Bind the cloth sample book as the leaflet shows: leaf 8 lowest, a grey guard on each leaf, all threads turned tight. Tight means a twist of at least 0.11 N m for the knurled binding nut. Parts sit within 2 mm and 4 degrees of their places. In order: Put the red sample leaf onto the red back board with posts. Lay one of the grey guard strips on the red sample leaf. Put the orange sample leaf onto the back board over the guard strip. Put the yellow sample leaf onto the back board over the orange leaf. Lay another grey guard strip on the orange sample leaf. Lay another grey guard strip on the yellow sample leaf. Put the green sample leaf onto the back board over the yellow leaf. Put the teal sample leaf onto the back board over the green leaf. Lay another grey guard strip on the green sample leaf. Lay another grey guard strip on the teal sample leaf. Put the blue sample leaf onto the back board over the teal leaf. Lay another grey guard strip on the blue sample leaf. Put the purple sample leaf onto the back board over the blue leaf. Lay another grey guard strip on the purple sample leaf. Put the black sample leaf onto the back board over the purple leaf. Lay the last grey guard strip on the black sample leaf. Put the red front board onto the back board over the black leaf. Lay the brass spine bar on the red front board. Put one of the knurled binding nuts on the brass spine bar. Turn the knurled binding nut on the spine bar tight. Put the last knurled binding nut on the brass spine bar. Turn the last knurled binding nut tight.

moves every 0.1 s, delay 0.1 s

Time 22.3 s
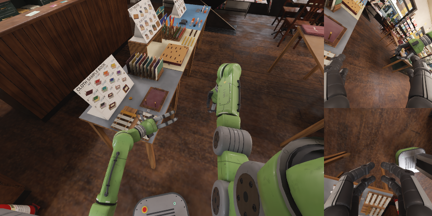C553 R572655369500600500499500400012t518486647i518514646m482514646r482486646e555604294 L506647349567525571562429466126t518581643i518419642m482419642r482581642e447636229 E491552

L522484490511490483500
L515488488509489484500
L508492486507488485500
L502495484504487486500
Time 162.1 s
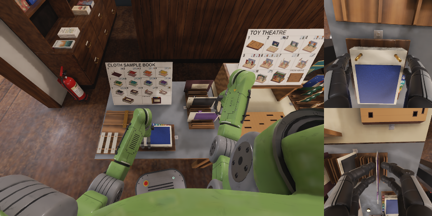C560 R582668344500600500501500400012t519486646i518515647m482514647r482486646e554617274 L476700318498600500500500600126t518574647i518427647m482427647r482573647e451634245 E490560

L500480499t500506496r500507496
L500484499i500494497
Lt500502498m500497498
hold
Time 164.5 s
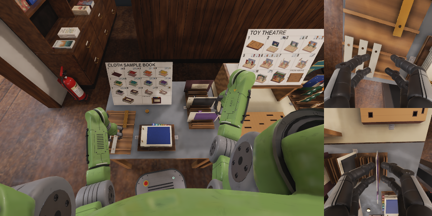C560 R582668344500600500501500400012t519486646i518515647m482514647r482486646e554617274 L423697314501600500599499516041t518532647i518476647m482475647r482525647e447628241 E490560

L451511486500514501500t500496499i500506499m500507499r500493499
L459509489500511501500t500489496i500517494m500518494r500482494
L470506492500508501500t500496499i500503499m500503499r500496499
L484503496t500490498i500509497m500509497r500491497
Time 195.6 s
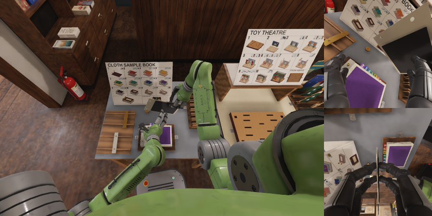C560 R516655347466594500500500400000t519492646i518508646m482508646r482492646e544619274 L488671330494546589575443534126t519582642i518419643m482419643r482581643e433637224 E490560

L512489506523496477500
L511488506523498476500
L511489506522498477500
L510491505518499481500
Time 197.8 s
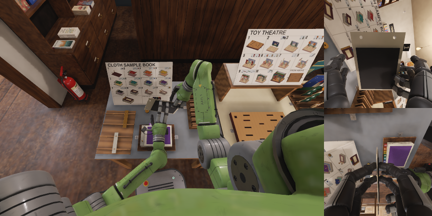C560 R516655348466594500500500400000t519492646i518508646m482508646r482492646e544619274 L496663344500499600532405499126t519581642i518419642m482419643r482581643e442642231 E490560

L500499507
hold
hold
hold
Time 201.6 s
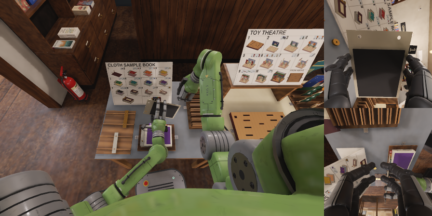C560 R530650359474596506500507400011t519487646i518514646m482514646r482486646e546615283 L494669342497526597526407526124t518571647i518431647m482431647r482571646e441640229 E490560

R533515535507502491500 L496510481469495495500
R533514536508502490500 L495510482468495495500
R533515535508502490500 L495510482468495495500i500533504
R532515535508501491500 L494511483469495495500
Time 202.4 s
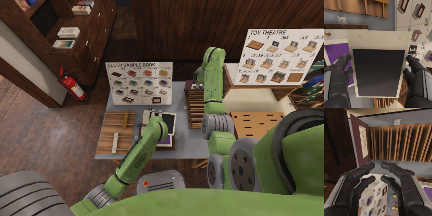C560 R557662389497597523501523403012t519486646i518514646m482514646r482486646e551615300 L490681327495590544510457590124t519571647i518431647m482431647r482571646e450636239 E490560

R535510535 L494521487475496496500
R534509534 L494521487476496497500
R528508528 L495517489480496497500
R520505520 L496512492485497498500
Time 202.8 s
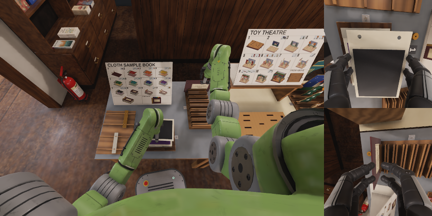C560 R572667403500597525501525403012t519486646i518514646m482514646r482486646e558608313 L488690321498599510503490599124t519571647i518431647m482431647r482571646e454634247 E490560

R510502510 L497506495492499499500
hold
R499498498 L498499498500500500500
Li500532504m500535504r500457504
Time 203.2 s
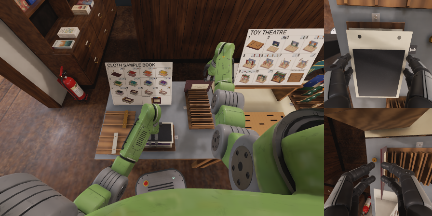C560 R576668407500597525501525403012t519486646i518514646m482514646r482486646e559606315 L487692319499600500501500600124t519571647i518431647m482431647r482571646e454634249 E490560

L499499499
hold
R499500500 L500500500
L499500500
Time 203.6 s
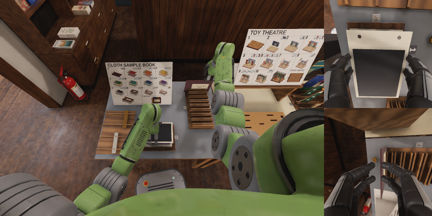C560 R576668407500597526501526403012t519486646i518514646m482514646r482486646e559606315 L487692319499600500501500600124t519571647i518431647m482431647r482571646e454634249 E490560

hold
R499499498
hold
hold
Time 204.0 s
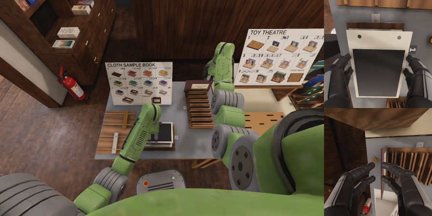C560 R576668407500597526501526403012t519486646i518514646m482514646r482486646e559606315 L487692319499600500501500600124t519571647i518431647m482431647r482571646e454634249 E490560

R499499499 L498500498
L498501497
L497501495500499501500
L496502494
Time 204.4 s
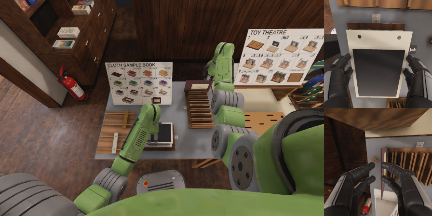C560 R576668407500597526501526403012t519486646i518514646m482514646r482486646e559606315 L486693319499600500501500600124t519571647i518431647m482431647r482571646e454634248 E490560

L497504494
L498506496t500479504i500531504
L499507498
L499507499
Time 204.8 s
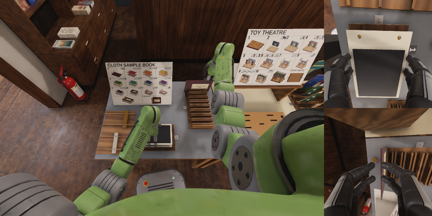C560 R576668407500597526501526403012t519486646i518514646m482514646r482486646e559606316 L486695317498600500500500600124t519571647i518431647m482431647r482571647e454635248 E490560

L499506499
L499504499
L499502499
hold
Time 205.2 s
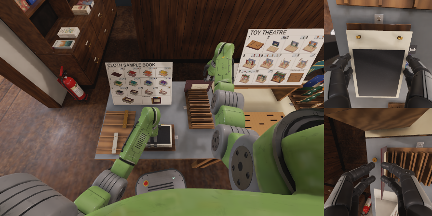C560 R576668407500597526501526403012t519486646i518514646m482514646r482486646e559606315 L486697317498600500500500600124t519571647i518431647m482431647r482571647e453635247 E490560

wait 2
Lt500480504i500530504m500534504
hold
L500500499
L500501499
L499501499
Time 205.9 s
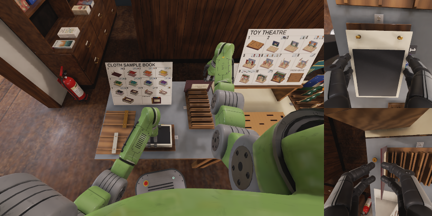C560 R576668407500597526501526403012t519486646i518514646m482514646r482486646e559606315 L486697317498600500500500600125t519571647i518431647m482431647r482571647e454635247 E490560

hold
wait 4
L499499498
hold
hold
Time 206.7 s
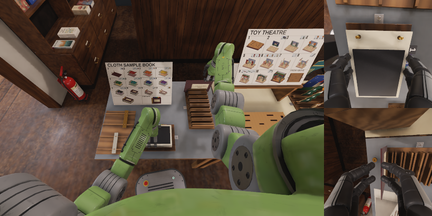C560 R576668407500597526501526403012t519486646i518514646m482514646r482486646e559606315 L486698317498600500500500600125t519571647i518431647m482431647r482571647e453635247 E490560

Li500529504
hold
Lt500486504i500522504m500525504r500468505
Lt500495501i500507502m500509502r500489503
Lt500501500i500499500m500499500r500501500
Lt500501500r500501500
L500498499t500502500i500499500m500499500r500502500
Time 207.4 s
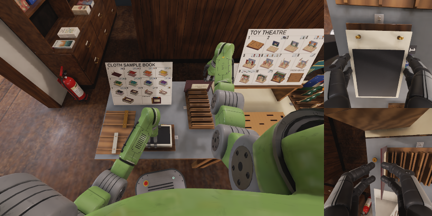C560 R576668407500597526501526403012t519486646i518514646m482514646r482486646e559606315 L486698317498600500500500600126t519573646i518429647m482429646r482572646e453635247 E490560

Lt500502500i500499500m500499500r500502500
L499496499t500505498i500495498m500495498r500505498
L499488498t500507497i500492497m500492497r500507497
L499480499t500505497i500493497
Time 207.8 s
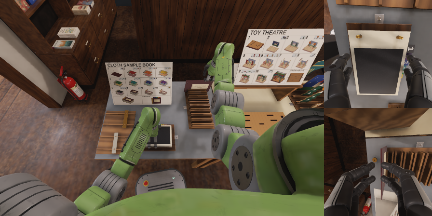C560 R576668407500597526501526403012t519486646i518514646m482514646r482486646e559606315 L486696317498600500500500600126t519577645i518426646m482426646r482576645e453635247 E490560

L500484498r500503498
L499493499m500498499
hold
hold
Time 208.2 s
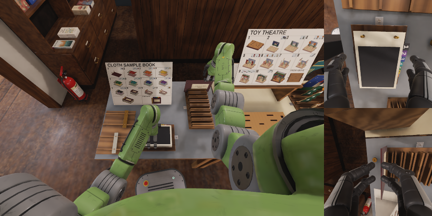C560 R576668407500597526501526403012t519486646i518514646m482514646r482486646e559606316 L486691317498600500500500600126t519581643i518420643m482420643r482580643e453634247 E490560

L499497499500506500500t500494503i500504502m500503502r500498501
L496493499500513500500t500489504i500509504m500509504r500492504
L488493499500521500500t500488503i500513503m500513503r500489504
L479495500500527500500i500511502m500512502r500490503
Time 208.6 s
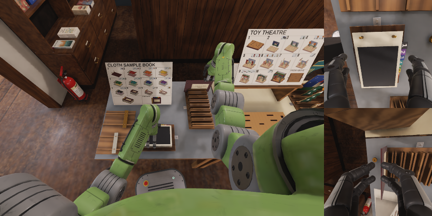C560 R576668407500597526501526403012t519486646i518514646m482514646r482486646e559606315 L485690317498600500512500599126t519573646i518425646m482425646r482576645e453633246 E490560

L472497501500530500500i500511500m500511500r500490501
L467498501500530500500i500511500m500511500r500488500
L465499501500530500500t500498500i500511500m500511500r500489500
L466500501500530500500t500492500i500511500m500512500r500489500
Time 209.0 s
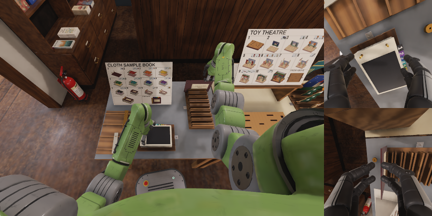C560 R576668407500597526501526403012t519486646i518514646m482514646r482486646e559606316 L473689318499600501552500586111t519567647i518441647m482441647r482561647e450632244 E490560

L466500501500530500500t500490500i500511500m500512500r500489500
L465501500500530501500t500490500i500511500m500511500r500489500
L463504496500528501500t500491500i500511500m500512500r500489500
L460508492500526500500t500491500i500511500m500512500r500489500
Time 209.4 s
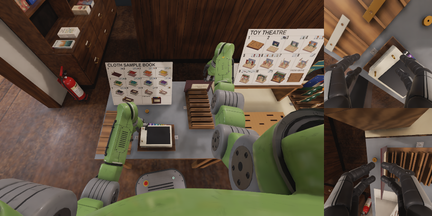C560 R576668407500597526501526403012t519486646i518514646m482514646r482486646e559606316 L459689319500600501582500557086t518556647i518454647m482454647r482548647e449630241 E490560

L457513487500524500500t500491500i500512500m500512500r500488500
L454516484500522501500t500490500i500512500m500512500r500488500
L453519481500521501500t500490500i500512500m500512500r500488500
L455518482500520501500t500491500i500512500m500511500r500488500
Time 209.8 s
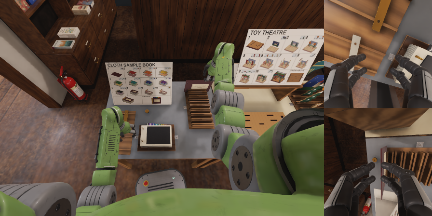C560 R576668407500597526501526403012t519486646i518514646m482514646r482486646e559606316 L441695314500600500596500527060t518544647i518468647m482469647r482535647e448630236 E490560

L463515485500517501500t500488500i500506500m500506500r500493500
L473511489500513501500t500488500i500505500m500504500r500494500
L485506494500507501500t500488500r500496500
L494502497t500497499i500507498m500506498r500493498
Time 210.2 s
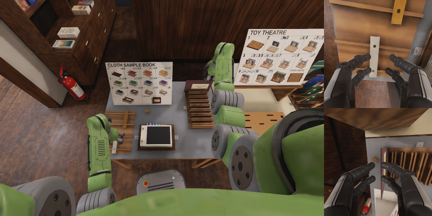C560 R576668408500597526501526403012t519486646i518514646m482514646r482486646e559606316 L428700309500600500600500505037t518529647i518476647m482477647r482525647e449631235 E490560

L499500499t500490497i500517494m500517494r500482494
Lt500499500i500500499m500501500r500499500
Lt500492498i500506498m500506498r500493498
Lt500501501i500490503m500490503r500509503
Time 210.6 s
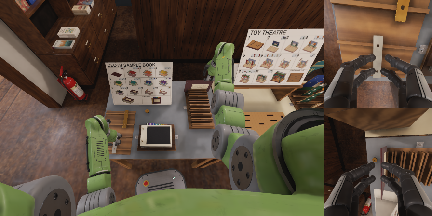C560 R576668407500597526501526403012t519486646i518514646m482514646r482486646e559606316 L427701308500600500600500504022t518522646i518485644m482485644r482515645e449631234 E490560

R499501498 L500500499
R499506498 L499501499i500493502
R499512498499500500500 L499503499t500501501
R499517498 L499505500500501500500
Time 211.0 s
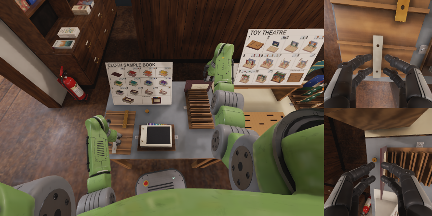C560 R576670407500597526501526403012t519486646i518514646m482514646r482486646e559607316 L427701309500600500600500504028t518522646i518478646m482478646r482522647e449631235 E490560

R500517499499500500500 L499506500
R499516499 L499506500
R500512499 L499507499
R500509498 L499509499
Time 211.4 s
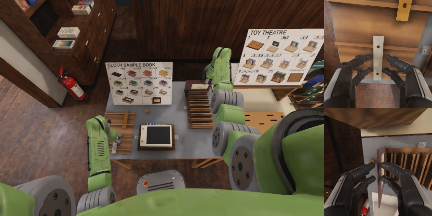C560 R576677407500597524501524403012t519486646i518514646m482514646r482486646e559607317 L427704309500600500600500503029t518523647i518478646m482478647r482522647e449631235 E490560

R500505498 L500508499
L500506499
L500504499
hold
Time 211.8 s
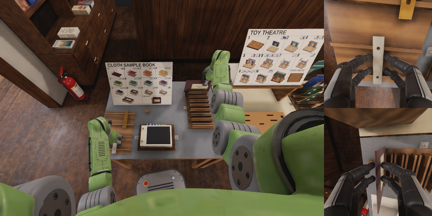C560 R576680407500597524501524403012t519486646i518514646m482514646r482486646e560608317 L427707309500600500600500503029t518522647i518478646m482478647r482522647e449632236 E490560

hold
hold
R499499499
hold
R499498498 Lr500501500
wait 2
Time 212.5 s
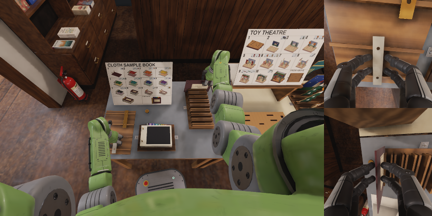C560 R576679407500597524501524403012t519486646i518514646m482514646r482486646e559608317 L427707309500600500600500503029t518522647i518478646m482478646r482522646e448632236 E490560

hold
Rt500504500i500496500m500496500r500505500 L499500499t500495500i500504500m500505500r500496500
L499499499
Ri500496500m500496500 Lt500495500i500504500m500505500r500496500
Rt500504500i500496500m500495500r500505500 Li500501500m500505500r500496500
Ri500496500r500505500 Lt500497499i500503499m500504499r500497499
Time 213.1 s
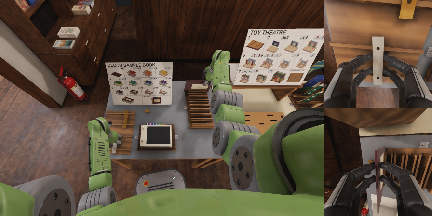C560 R576679407500597524501524403004t519490646i518511646m482510646r482490646e559608317 L427707309500600500600500503022t518518647i518481647m482481647r482519647e449632235 E490560

R499498499t500502500i500496500m500501500r500505500 L500499499t500492497i500511496m500511496r500489496
R499492499t500502499i500496498m500495498r500505498 L501494500t500487495i500519493m500518493r500482493
R500485499t500507496i500488494m500487494r500512494 L503488502t500486494i500520492m500520491r500481492
R500474499t500512494i500482490m500479490r500518490 L510478507
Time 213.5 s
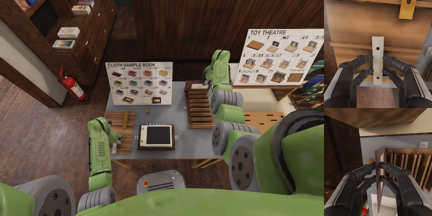C560 R575678407500597524501524403001t519492646i518509647m482509647r482492647e559608316 L427705309500600500600500503019t518517647i518482646m482483646r482518646e449632235 E490560

R500465499t500512494i500482491m500480490r500519489 L518471512m500519492
R499456499 L525467517
R500452499 L529468518
R500449499 L535476514500501499500
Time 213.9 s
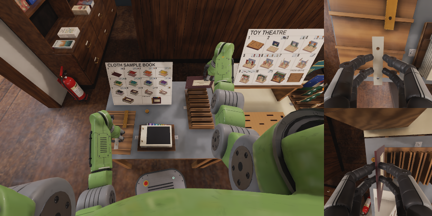C560 R576663407500597525501525403000t519493645i518508646m482508646r482493646e559604316 L435694315499600500600501503019t518517646i518482646m482483646r482518646e448629239 E490560

R499449498e501476504 L541486509500502499500e500499506
R499452494498500500500e500483503 L547496503500502499500e502498505
R498458487497500500500 L548500501500502500500
R496473474493500500500 L546504499
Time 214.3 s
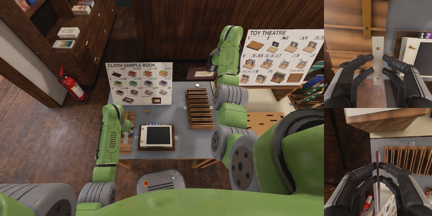C560 R575645405500597524501524403000t519493645i518508646m482508646r482493646e559599316 L453690318499600500600501501019t518517646i518482646m482483646r482518646e449629241 E490560

R494485461489500500500 L540504501500501499500
R493495453487500500500 L529505502
R493497452487500500500 L518504502
R493498459488500500500 L508502501
